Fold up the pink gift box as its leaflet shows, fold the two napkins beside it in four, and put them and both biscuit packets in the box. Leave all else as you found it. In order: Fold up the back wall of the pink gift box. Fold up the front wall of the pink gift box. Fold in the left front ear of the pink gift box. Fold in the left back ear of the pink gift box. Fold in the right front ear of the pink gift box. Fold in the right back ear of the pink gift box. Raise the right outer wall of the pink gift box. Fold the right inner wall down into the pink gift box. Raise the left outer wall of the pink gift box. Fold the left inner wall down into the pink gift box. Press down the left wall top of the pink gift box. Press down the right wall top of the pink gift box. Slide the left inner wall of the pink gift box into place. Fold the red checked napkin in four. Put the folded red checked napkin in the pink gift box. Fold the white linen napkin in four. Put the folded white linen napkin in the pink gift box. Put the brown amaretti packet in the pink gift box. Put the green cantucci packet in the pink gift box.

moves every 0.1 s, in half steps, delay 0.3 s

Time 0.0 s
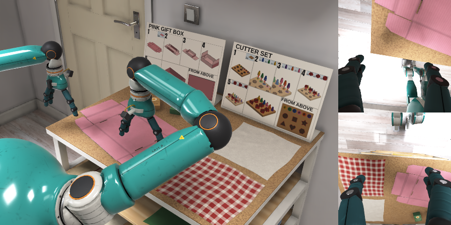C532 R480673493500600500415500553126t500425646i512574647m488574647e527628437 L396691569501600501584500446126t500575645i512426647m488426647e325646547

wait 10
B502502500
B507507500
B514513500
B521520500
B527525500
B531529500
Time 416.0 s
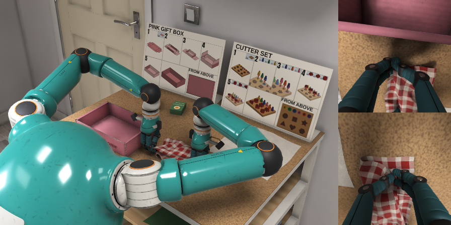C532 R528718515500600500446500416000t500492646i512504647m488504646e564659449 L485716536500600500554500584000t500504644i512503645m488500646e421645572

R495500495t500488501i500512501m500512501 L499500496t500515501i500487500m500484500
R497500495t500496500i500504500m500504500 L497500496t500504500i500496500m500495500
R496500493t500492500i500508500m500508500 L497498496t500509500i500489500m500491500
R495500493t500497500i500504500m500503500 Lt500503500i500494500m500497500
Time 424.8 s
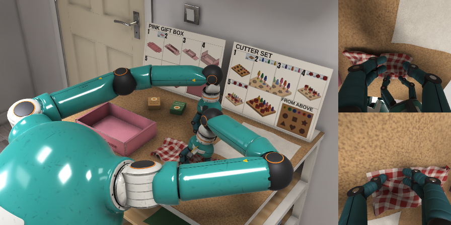C532 R521717508477596514419473552034t500474645i512525647m488525647e566656433 L535698533498600497585500447034t500526646i512475647m488475647e462648537

R502480500t500499501 L502510491500502502500
R504478499t500499500 L504516489
R504482499500502498500 L505520487500500502500
R506488499498514492500 L505524487501498504500
R506496501495524487500i500501500m500501500 L505528485501500504500
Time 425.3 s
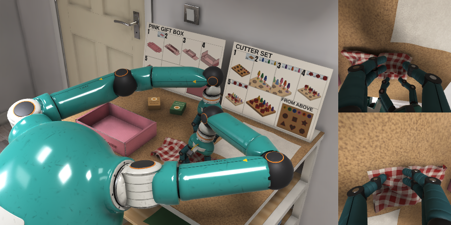C532 R521714508477596514419473552035t500473646i512525647m488525647e566655433 L536699532498600497584501446034t500526646i512475647m488475647e462648536

R508502500493528483500 L505528485
R511502502492528481500 L503528485500500502500
R513502504495526483500 L502526487
R513504504495522487500 L502524489
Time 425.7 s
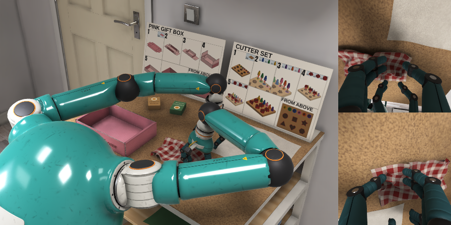C532 R523712508486598514424480562035t500473645i512525647m488525647e566653433 L537705528495600498584503446034t500526646i512475647m488475647e465651532

R511504504496518491500 L502520491
R509504502498514492500 L501514494
R504502501499508494500
Re499494504 L500502500
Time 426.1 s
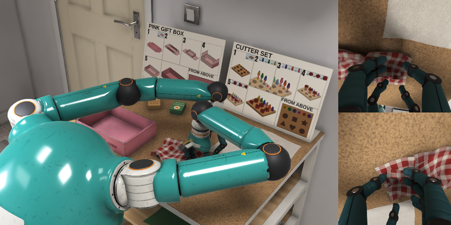C532 R526713509500599512435491575036t500473645i512526647m488526647e566653438 L537710526495600498584503446034t500526646i512475647m488475647e466654531

hold
hold
R500504500i500499500m500499500 L502502500t500499500
R502508502t500504499i500497499m500497499 L500510498i500501500m500501500
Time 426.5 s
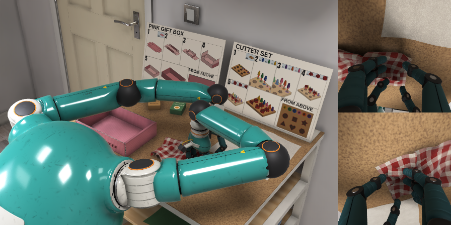C532 R527713509503599511439493579036t500473645i512526647m488526647e565652440 L537712525495600498584503446034t500526646i512475647m488475647e466655531

R502514502t500502500i500498500m500498500 L498518498
R504518501t500503499i500497499m500497499 L498524498
R504520501t500499500i500501500m500501500 L500524498
R502518502i500501500m500500501 L500524498
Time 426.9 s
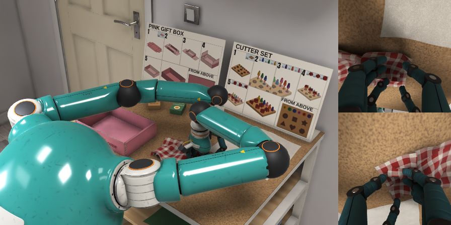C532 R527714510503599511439493579033t500475645i512524646m488525646e565652440 L537713525495600498584503446033t500525646i512475647m488475646e466655531

R500516502t500499501m500501501 L500522500
R500514502 L500520500
R500514502t500501500i500498500m500498499 L498514502
R502512502t500505499i500496499m500495498 L498510502
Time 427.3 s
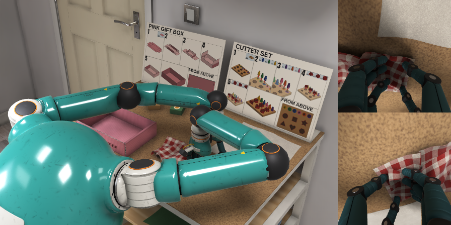C532 R527718510503599511439493579032t500475645i512524646m488524647e566654440 L537718525495600498584503446032t500525646i512477646m488476646e466658531

R500510500i500495499
R500506502i500497499 L498508502t500502501i500499501
hold
Rt500503500
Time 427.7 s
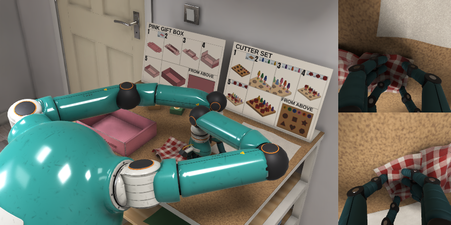C532 R528718510504599510439494579029t500476644i512522646m488522646e566655441 L537718525496600498584502446031t500524645i512477646m488476646e465658532

Rt500502501i500501501m500500501
Rt500501501m500501501 Lt500502501
Ri500502501 Li500498500
Ri500501500
Rt500503500i500499500m500499500 L498508502t500497501i500504500m500504500
R499506504t500511497i500492498m500493498 L496508503t500496500m500505500
R497506505t500520492i500485495m500486495 L495508505t500495500i500505500
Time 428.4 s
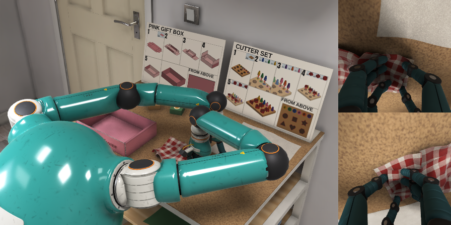C532 R528718510504599510439494579028t500476645i512521646m488520646e566655441 L537718525496600498584502446031t500524645i512477647m488476646e465658532

R495504507t500526489i500482493m500482493 L493508505t500497500i500505500m500505500
R497502507t500519491i500485494m500484494 L493506505t500499500i500505500m500505500
R497502507t500511496i500489497m500489497 L493506505500500502500i500505500m500505500
R497504505t500509497m500490497 L493508505i500505500m500505500
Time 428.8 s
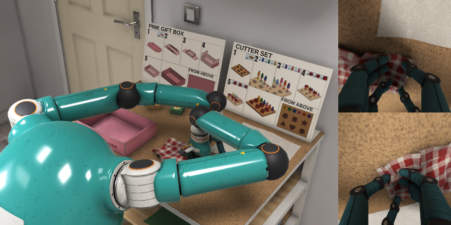C532 R527719510504599511439494579012t500485642i512515644m488514644e566655441 L537718525496600497584502446026t500523646i512480647m488480646e465658533

R497506505t500510496i500491497m500489496 L493508505i500505500m500505500
R497506505t500512495i500490496m500488495 L493506504t500499500i500505500m500505500
R497506505i500490496m500487495 L493506504i500505500m500505500
R495506507t500513494i500490496 L495508505i500505500m500505500
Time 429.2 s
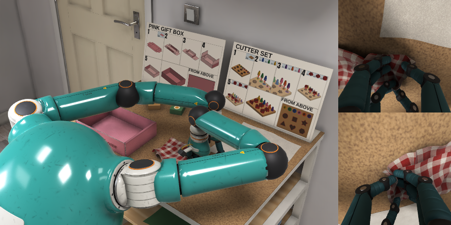C532 R526719511503599511439493579000t500496639i512506642m488507643e565655443 L536718526496600497584502446021t500523646i512485647m488485647e464658535

R495506507i500489495m500486494 L495508505i500505500m500505500
R495506507t500514493 L495508505i500506500m500505500
Li500506500m500505500
Rm500486493 L496506503i500506500m500505500
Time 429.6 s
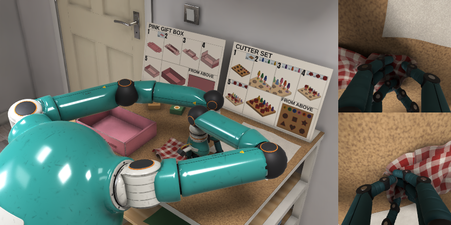C532 R526719512504599511439493579000t500495640i512504643m488507644e565656444 L535718526496600498584502446016t500523646i512490647m488491647e463658536

Ri500489495 Lm500503500
R498504502 Lt500488497i500509496m500507497
Rt500515492 Lt500478491i500516491m500514492
Rm500485493 Lt500472487i500520488m500519489
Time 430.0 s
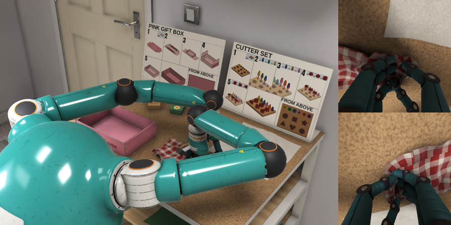C532 R526719513504599511439494579000t500495640i512504643m488506644e565656444 L534718527495600498584503446011t500524646i512495647m488496647e463658537

Lt500479490
L500502500i500512493
hold
hold
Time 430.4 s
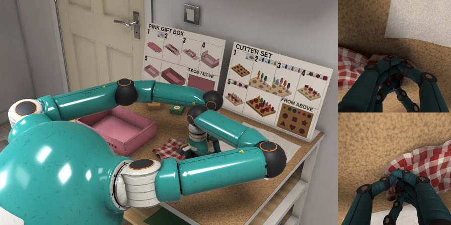C532 R526719513503599511439493579000t500496641i512503643m488506644e565656444 L534719527495600498584503446000t500514643i512505643m488502644e463658537

hold
Lm500517491
hold
Li500513493
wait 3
Lm500517490
hold
hold
R496500503 L500496500
R496492503 L498490502
R496484501t500515492i500489494 L496482503t500479489
R496476501t500515492i500488494 L496478503
R496472501 L496474503
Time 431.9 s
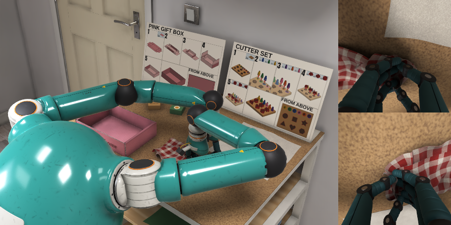C532 R525719513503599511439493579000t500496641i512503643m488506644e565656445 L534718527495600498584503446000t500513643i512506643m488502645e463658537

R496470501m500484493 L496472503
R496472501t500515492 L496474503
R496476501t500515491 L496476503
R498480502t500516491i500488494m500483492 L496480503
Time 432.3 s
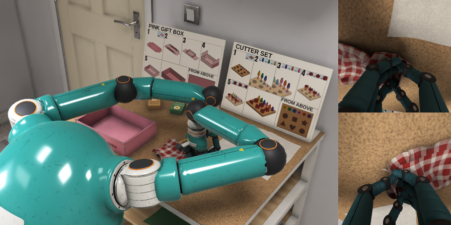C532 R524714513503599511439493579000t500497641i512503643m488507645e565654445 L533714527495600498584503446000t500513643i512506643m488502645e462655538

R498484502 L498486500
L500492500i500512493
Ri500489494
Rt500515491i500492496m500482491
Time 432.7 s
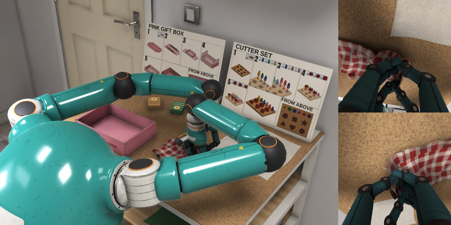C532 R524709513503599511439493579000t500497641i512503643m488506645e565652445 L533708528495600498584503446000t500513643i512506643m488502645e461652539

hold
hold
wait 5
Rt500515491
Rm500481491
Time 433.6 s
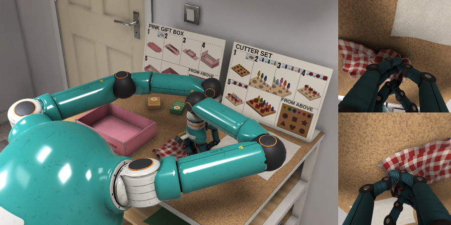C532 R524708513503599511439493579000t500499641i512497641m488507645e564651446 L533707528495600498584503446000t500513643i512507643m488502645e461652539

hold
hold
Ri500492496
Rt500515491
Rm500481490
hold
Ri500491495
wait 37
R498500498502500498500 L496494501
R496500499504500497500 L492488500498500500500
R492498500505500495500 L490484500496500501500
R490498500509500492500 L489482498496500501500
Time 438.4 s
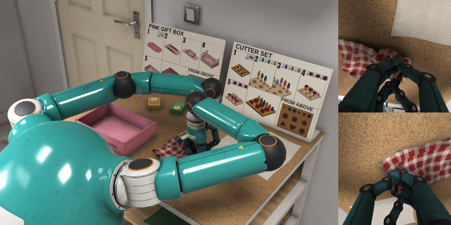C532 R524708513503599511439493579000t500499641i512498642m488507646e564651445 L533707528495600498584503446000t500513643i512507643m488502645e461652539

R490500500511500492500 L487476498496500501500
R490500500511498492500 L485474499496500501500
R490500500508498490500 L485476499496500501500
R490500500509500492500t500515491 L485480499496500501500
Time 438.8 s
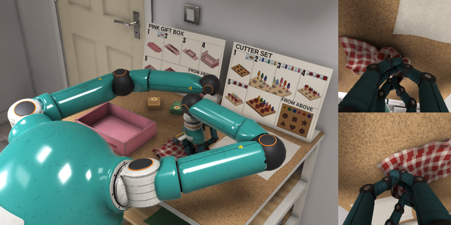C532 R522707513507599515438492578000t500499641i512498642m488506646e564651446 L531704528495600496584502446000t500513643i512507643m488502645e460650541

R494500499507500495500 L490484500
R496500499505500495500 L494486499498500500500
Rm500480490
L498496500
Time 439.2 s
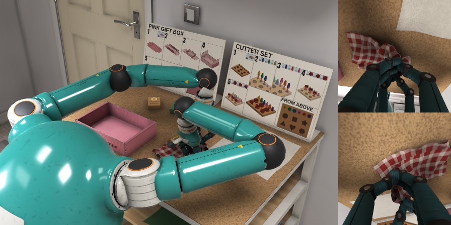C532 R520707514513596523437491577000t500499641i512498642m488506646e564651446 L527699527494600493584501446000t500513643i512507643m488502645e457648544

hold
hold
hold
hold
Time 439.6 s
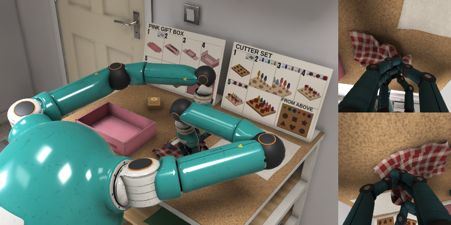C532 R520707514516596525437490577000t500499641i512498642m488506646e564651447 L526697527494600492584501446000t500513643i512507643m488502645e456647545

R502502498498500500500 L504506501
R504504497496500503500 L506514501
R508508498495500503500 L509518502502500500500
R508508498495500503500 L511522502504500499500
R510508498495502503500 L510526500504500499500
R512508498493502505500 L512530500504500499500
